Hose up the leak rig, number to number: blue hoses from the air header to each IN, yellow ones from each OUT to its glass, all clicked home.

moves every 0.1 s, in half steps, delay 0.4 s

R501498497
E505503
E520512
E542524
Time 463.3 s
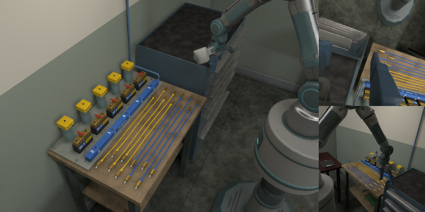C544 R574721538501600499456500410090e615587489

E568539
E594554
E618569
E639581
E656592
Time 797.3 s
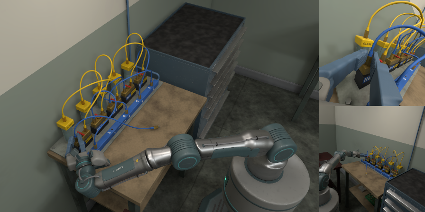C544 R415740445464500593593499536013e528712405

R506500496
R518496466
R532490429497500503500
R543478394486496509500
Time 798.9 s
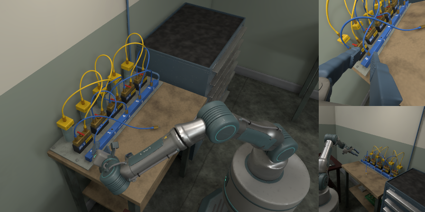C544 R451734425473551582578562488030e550665400

R552502556459564535500
R551502554461566534500
R552502554464568534500
R549500551466568530500
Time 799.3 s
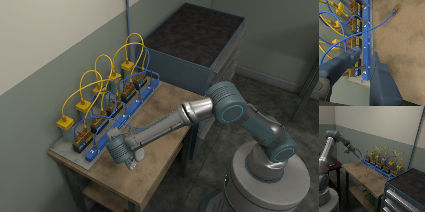C544 R462735438486571569543567439030e557654411

R549500553469570530500
R549500552470572528500
R549500550472572527500
R547500550473574526500
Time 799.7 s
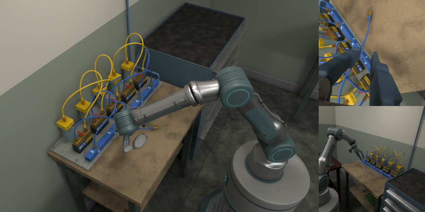C544 R473736449496585552491552415030e563647421

R547500552474574524500
R547500552473576522500
R548500554475576519500
R548500555476576518500
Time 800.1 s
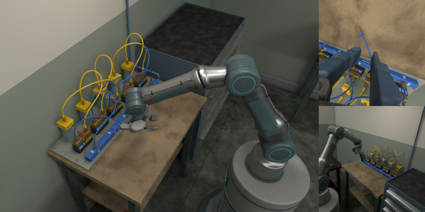C544 R482737459499594534439527425030e570641431

R549500555476576518500
R550498558479578517500
R551498560480578516500
R553498562478578513500
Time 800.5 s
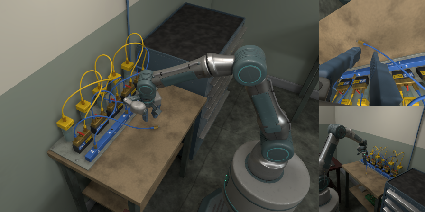C544 R492738470498599516406504467030e578637438

R553498564478576513500
R551500558483568510500
R543498551487556509500
R528498534492536505500
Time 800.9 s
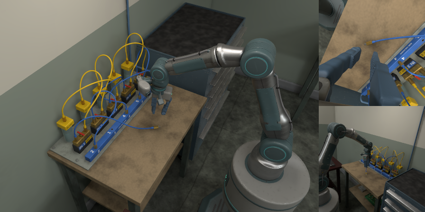C544 R502738482491600503403491523030e586634445

R517498517496518503500
R507498504500506500500
R503498499
hold
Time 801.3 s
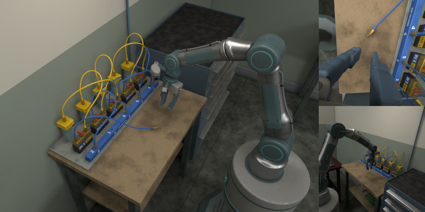C544 R511738494483599496425490565030e593632449

hold
hold
hold
hold
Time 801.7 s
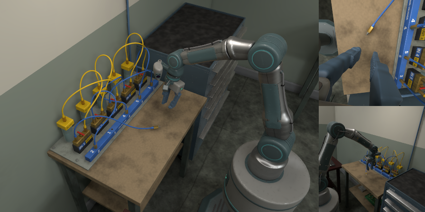C544 R513738495483598496428490569030e594632450

R499498497
R497498496
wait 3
R490518481500514500500
R480540462499530502500
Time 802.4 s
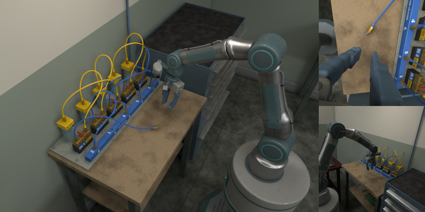C544 R512738495483598496428490568030e594632450

R470556449499542502500
R470554449498544504500
R476544456499536504500
R484532467497526501500
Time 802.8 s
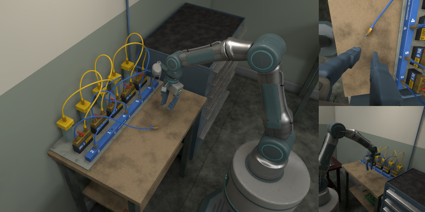C544 R510741492483598497432490573030e593632449

R492518480497514501500
R496508493499506502500
R501500498
hold
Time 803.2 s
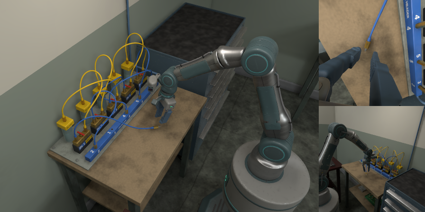C544 R505752483481598502455490589030e588634447

hold
hold
hold
R481508487500498500491
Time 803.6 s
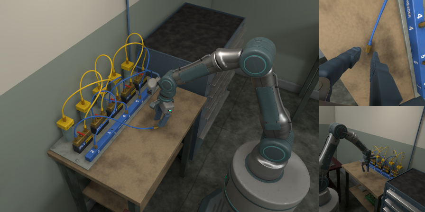C544 R504754481481598502460490591030e586635447

R462522476
R453536471500498500500
R459538477
R473536485
R487530494
R496518499
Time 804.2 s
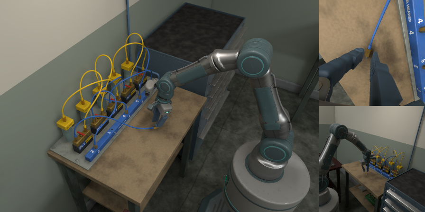C544 R500756479481598502459490591021e582636447

hold
hold
R500498500500500500479
hold
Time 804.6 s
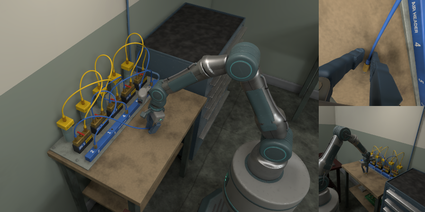C544 R493764476481598502458490590021e575641448

hold
hold
hold
hold
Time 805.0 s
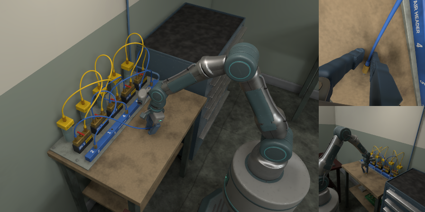C544 R493765476481598502458490590021e574641448

hold
hold
R503496499
R503486499
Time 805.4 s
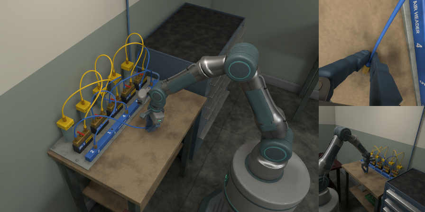C544 R493765476481598502458490590008e574641448

R503470499
R499456497
R495454496
R496470499
R500488500
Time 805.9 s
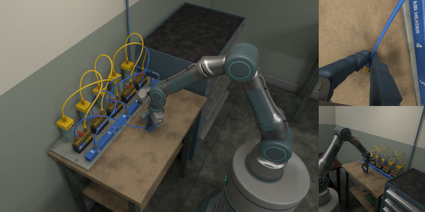C544 R493764476481598502458490590008e575641448

hold
hold
hold
R493466483487498508500
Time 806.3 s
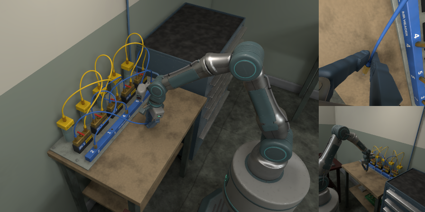C544 R492756475481598502458490590008e578639446

R482438466472496518500
R477426462458496528500
R469438467449494537500
R461448475448496544500
R454456481452498551500
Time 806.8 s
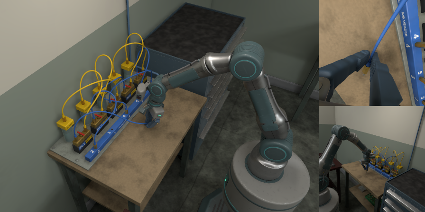C544 R492755474479598499458492591008e579638446

R447464487458504556500
R444472493464510559500
R443478502474516559500
R441484507483522558500
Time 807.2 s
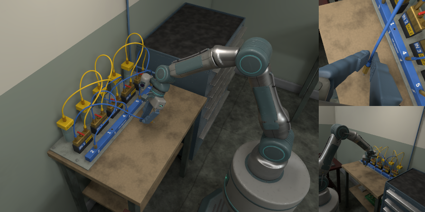C544 R485742467458585468455511589008e584636450

R439488511493528556500
R436492510501532552500
R427496508512534544500
R418500506516532535500
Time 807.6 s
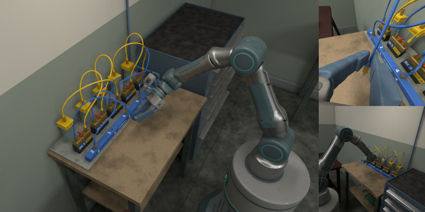C544 R474736466428551454455515588008e581640457

R421504497512520522500
R434506491504508509500
R457502492
R479500494
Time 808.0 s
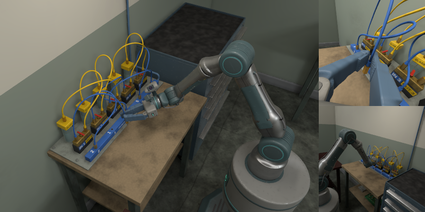C544 R459734468406521472471501596008e571646458

hold
hold
hold
hold
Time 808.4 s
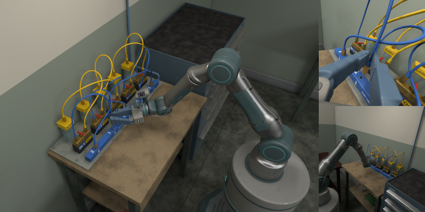C544 R445736468403513481480493598008e562652456

hold
R503512496
R503524494
R503528494
R503522496
R502518498
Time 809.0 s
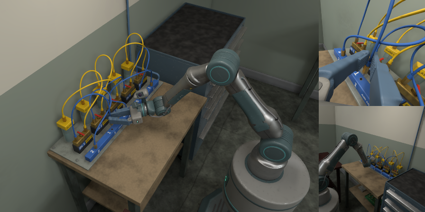C544 R445736467403513481480493598008e562652456

R500516498502500498500
R500512498
hold
hold
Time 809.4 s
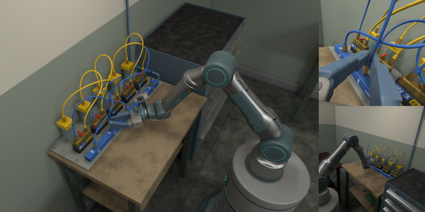C544 R445742467403513481480493598008e559655457

hold
R502516498500500498500
R500524498501500496500
R500532498499500494500
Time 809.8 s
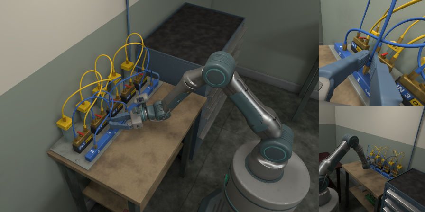C544 R445743467403514481480493598008e558656457

R500540498
R500548498501500494500
R500552498
R500550498501500492500
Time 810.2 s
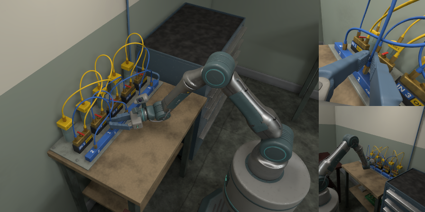C544 R445743467403514481480493598007e558657457

hold
hold
R500546498
R500532498501500494500
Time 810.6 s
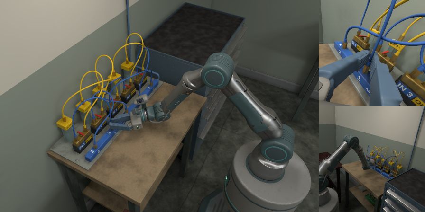C544 R445745467403513481480493598008e556658458

R502516498500500498500
R502504498500500500500
R502496498500500502500
R502494498
hold
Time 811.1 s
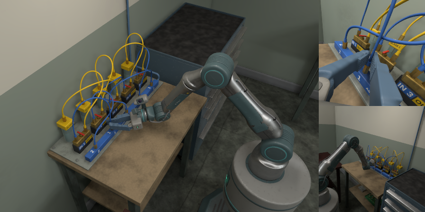C544 R445745467403514481480493598008e556658458

hold
R502494498500502500522
hold
R502494498500500502500
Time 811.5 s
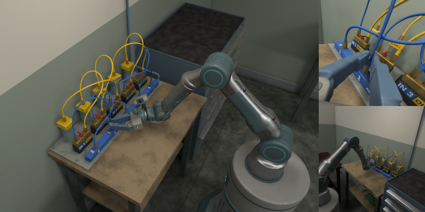C544 R445745467403513481480493598008e557658458

hold
hold
R502498498
R522494502
R557486510
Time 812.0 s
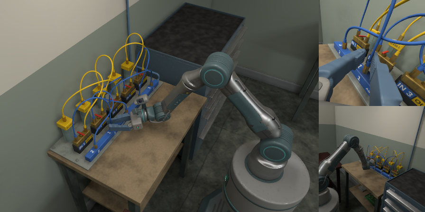C544 R445744467403513482481493598029e557657458

R589472516506492499500
R603462514518478499500
R594458508534462502500
R575458496546450504500
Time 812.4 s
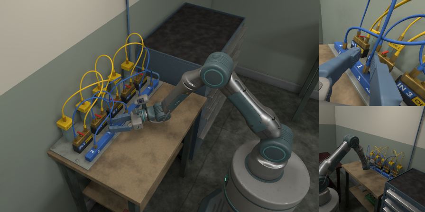C544 R446744467403513481480493598030e558657458

R558458487555442505500
R546460482557440505500
R540464482560440506500
R535468484560440506500
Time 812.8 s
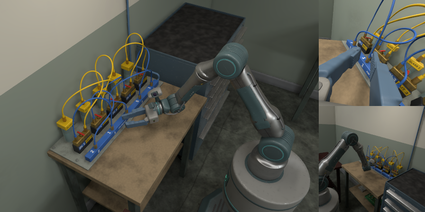C544 R465737469406515470467481593030e570648462

R531470486560442505500
R528472487562444505500
R528474486562444503500
R526474487563444501500
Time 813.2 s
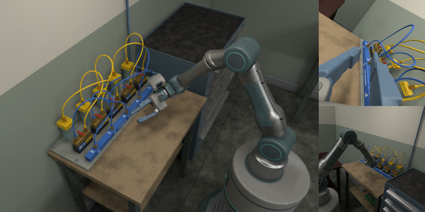C544 R475730466423530443437448558030e579643463

R525474489562446500500
R525474490562446499500
R525476490562446497500
R524476492562448494500
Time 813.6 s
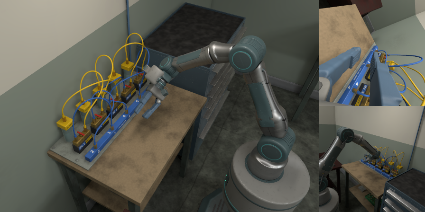C544 R481724463448555435426432502030e582640459

R522476493562448493500
R523474493562448491500
R526476494561446489500
R527478492562446486500
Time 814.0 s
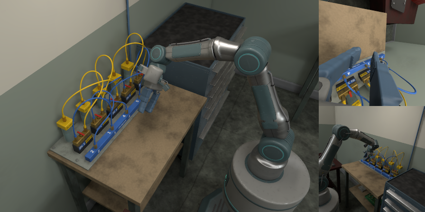C544 R486720462471582450437445446030e584637451

R528486490562448484500
R528494489561448479500
R526504490559448476500
R520516493558448472500
